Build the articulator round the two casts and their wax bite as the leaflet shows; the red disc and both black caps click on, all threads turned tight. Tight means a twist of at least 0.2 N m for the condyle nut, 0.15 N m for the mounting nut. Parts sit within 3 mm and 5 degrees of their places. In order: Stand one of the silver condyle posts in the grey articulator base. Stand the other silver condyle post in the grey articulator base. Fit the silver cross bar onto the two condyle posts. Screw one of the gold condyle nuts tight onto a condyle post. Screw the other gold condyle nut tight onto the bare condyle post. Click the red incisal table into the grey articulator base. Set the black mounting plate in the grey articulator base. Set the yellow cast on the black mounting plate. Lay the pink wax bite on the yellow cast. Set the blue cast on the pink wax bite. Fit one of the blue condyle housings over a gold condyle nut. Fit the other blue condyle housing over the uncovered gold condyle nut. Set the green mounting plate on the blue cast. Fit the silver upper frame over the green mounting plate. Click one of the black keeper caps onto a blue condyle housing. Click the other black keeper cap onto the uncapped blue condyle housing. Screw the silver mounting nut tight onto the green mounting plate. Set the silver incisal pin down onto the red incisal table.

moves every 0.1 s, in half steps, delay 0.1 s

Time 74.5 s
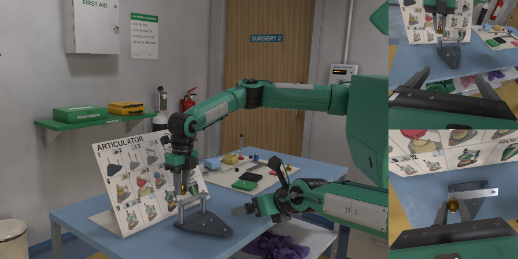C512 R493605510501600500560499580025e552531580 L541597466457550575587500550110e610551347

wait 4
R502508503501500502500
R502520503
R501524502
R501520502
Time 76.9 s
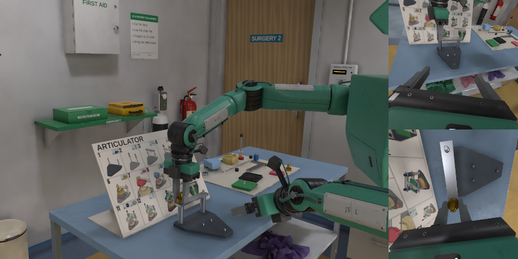C512 R492612511500600501574501433024e552533578 L541597466457550575587500550110e610551347

R506500501500606503500
R506500501498606501500e500492493
R506500501498606501500
R506500501498608501500
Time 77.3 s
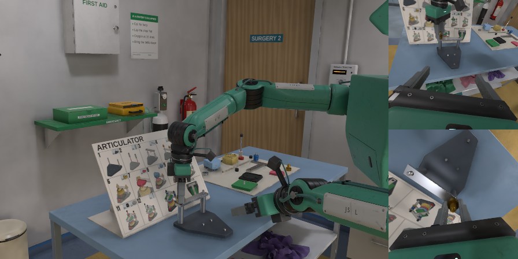C512 R492612511500600501503501400024e552531578 L541597466457550575587500550110e610551347

R506500501498606501500
R504500499498606501500
R504498499498606501500
R504498499498606501500
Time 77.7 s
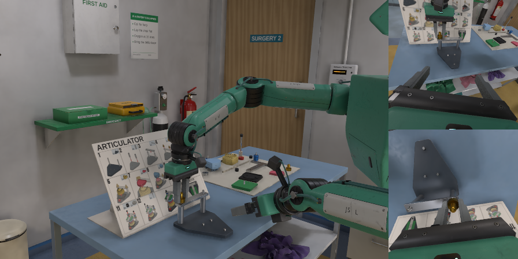C512 R492612511500600501429501429024e552529577 L541597466457550575587500550110e610551347

R504498499498606501500e500490490
R504498499497606502500
R504498499498606504500
R504498499500600503500
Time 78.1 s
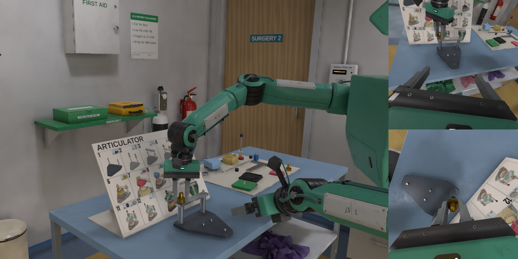C512 R492612511500600501400500503024e552527576 L541597466457550575587500550110e610551347

R504498499498562501500
hold
hold
hold
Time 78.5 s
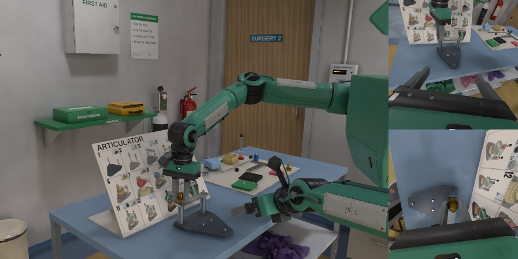C512 R492612511500600502408499539024e552525575 L541597466457550575587500550110e610551347

R503498500498500501510
hold
R503498500
hold
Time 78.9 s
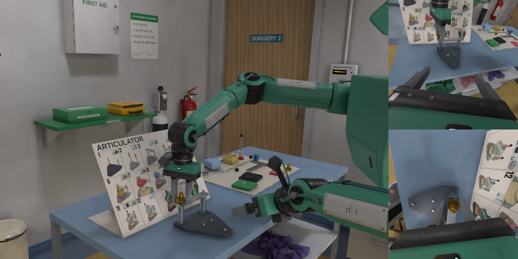C512 R493612511500600501408499540034e552526575 L541597466457550575587500550110e610551347

R501498502500476500500
R501498502500434500500
R502498503502406499500
R504498502502398499500
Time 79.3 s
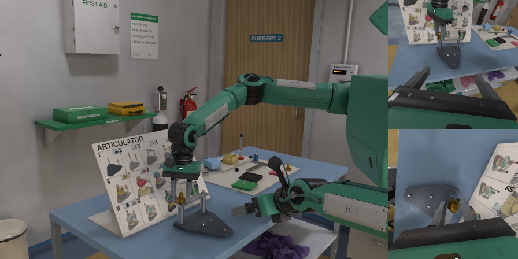C512 R492612511500600501400500507034e552526576 L541597466457550575587500550110e610551347

R503498500500398500500
R502498503500398500500
R502498503502398499500
R503498500502398499500
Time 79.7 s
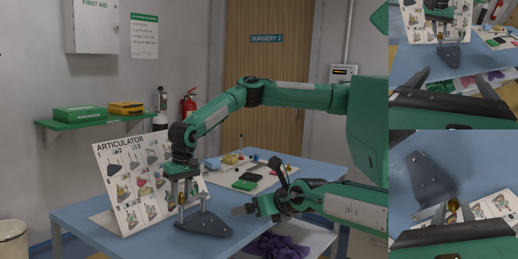C512 R492612511500600501424500435034e552529577 L541597466457550575587500550110e610551347

R503500500500398500500e498506494
R503498500500398500500
R503496500500398500500
R502498503502396499500
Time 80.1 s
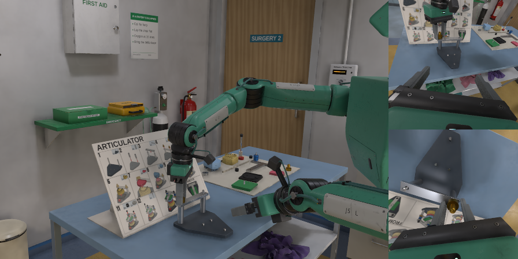C512 R492612511500600501482501402034e552530577 L541597466457550575587500550110e610552347

R502500503502396499500
R502498503502398499500
R501498502500398500500
R503498500499398498500
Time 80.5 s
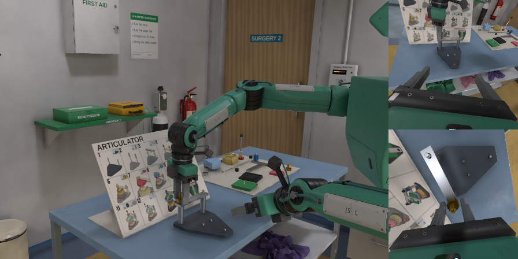C512 R492612511499600502565502424034e552532578 L541597466457550575587500550110e610551347

R504498502500398497500
R502498503502398499500
R502498503500398500500
R502498503500398500500e498502497
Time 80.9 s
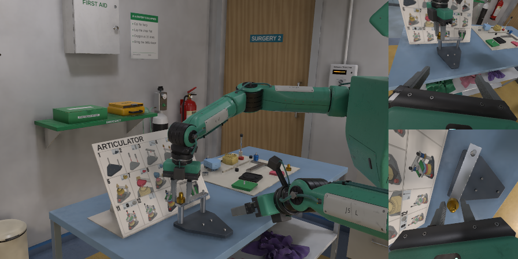C512 R492612511500600501600500492034e552534578 L541597466457550575587500550110e610551347

R503498500502398499500
R503498500502398499500
R503500500500398500500
R501498502500398500500
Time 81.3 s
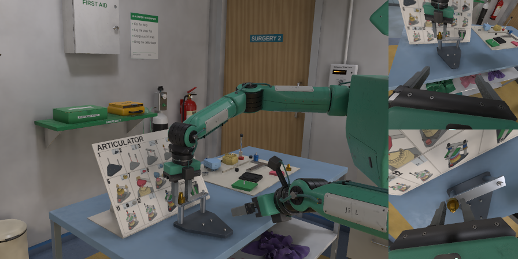C512 R493612511500600502582499557034e552535579 L541597466457550575587500550110e610551347

R502498503502398499500
R504498502502398499500
R504498502500396497500
R501498502502398499500
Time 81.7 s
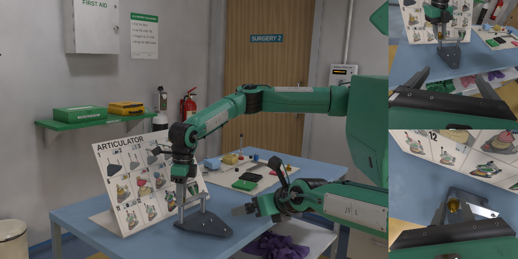C512 R493612511499600501508499600034e552536579 L541597466457550575587500550110e610551347

R501498502500422500500
R503496500500462500500
hold
hold
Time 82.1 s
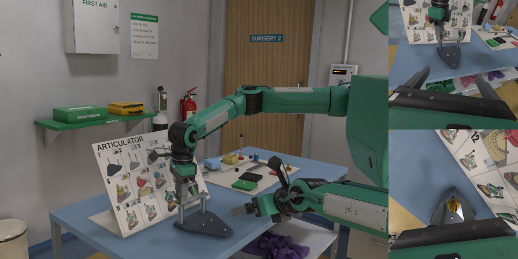C512 R492612511500600501463499593034e552537580 L541597466457550575587500550110e610551347

R502498503500502500465
hold
R502498503500500500500
R503498500
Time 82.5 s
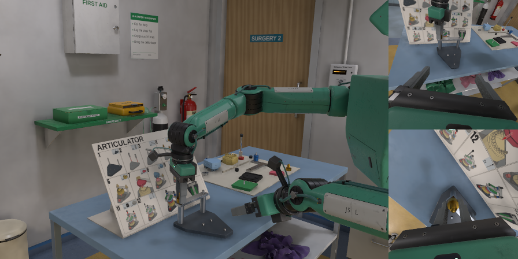C512 R492612511500600501463499593024e552537580 L541597466457550575587500550110e610551347

R503498500500524500500
R503498500498566501500
R503498500498592501500e498492494
R503498500498600501500
